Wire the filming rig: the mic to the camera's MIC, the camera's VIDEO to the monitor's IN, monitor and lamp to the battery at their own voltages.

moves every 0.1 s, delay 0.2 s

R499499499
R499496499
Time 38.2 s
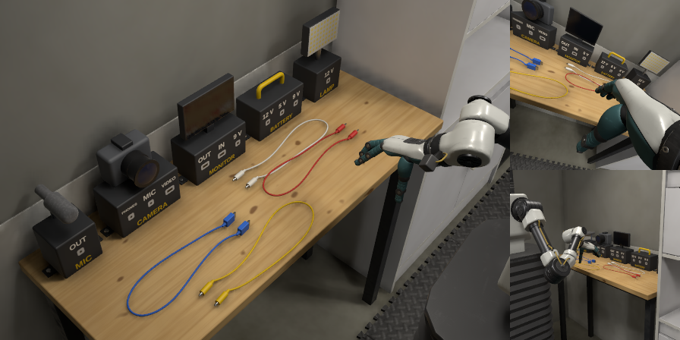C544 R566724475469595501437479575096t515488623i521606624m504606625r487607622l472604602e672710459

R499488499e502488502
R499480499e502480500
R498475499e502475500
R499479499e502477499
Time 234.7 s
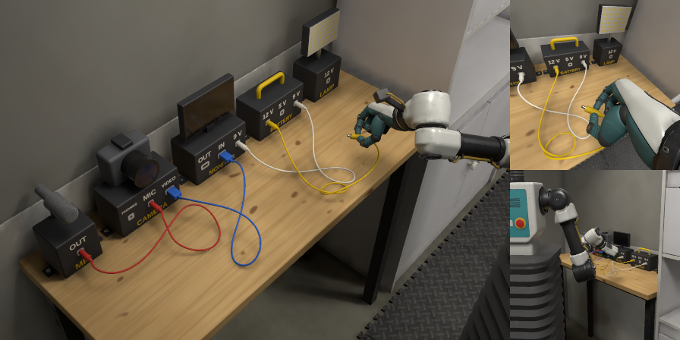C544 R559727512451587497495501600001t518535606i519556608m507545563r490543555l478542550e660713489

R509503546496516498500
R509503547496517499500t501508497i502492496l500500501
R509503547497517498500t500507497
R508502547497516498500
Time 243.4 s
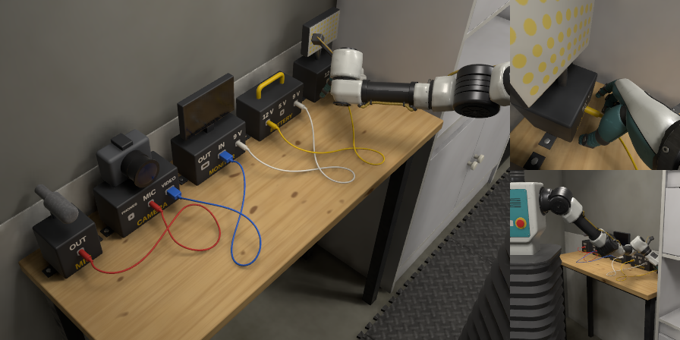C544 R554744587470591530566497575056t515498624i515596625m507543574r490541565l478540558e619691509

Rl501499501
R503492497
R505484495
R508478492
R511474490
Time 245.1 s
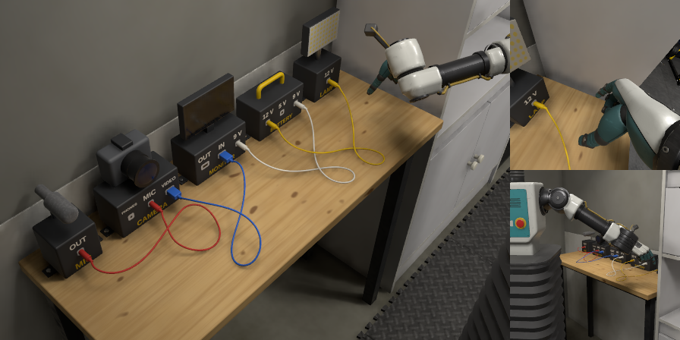C544 R581723563470591530566497575057t515497624i515596625m507543574r490540566l479539559e658678533

hold
hold
hold
hold
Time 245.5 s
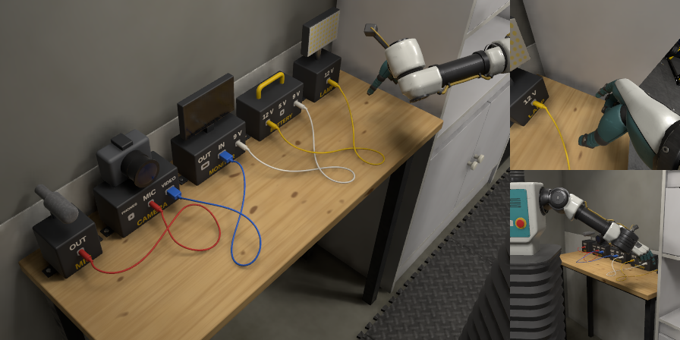C544 R581723563470591530566497575057t515497624i515596625m507543574r490540566l479539559e658677533

hold
hold
hold
hold
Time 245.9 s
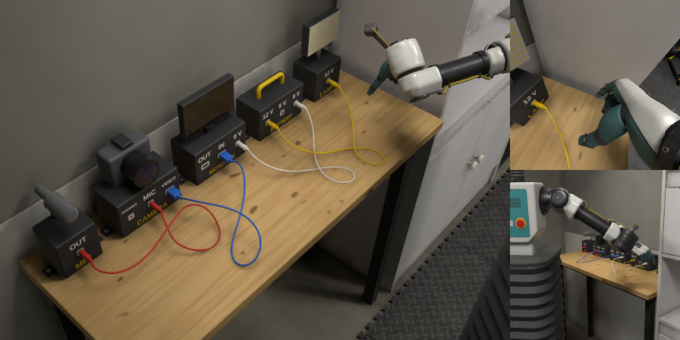C544 R581723563470591530566497575057t515497624i515596625m507543574r490540566l479539559e658677533

done
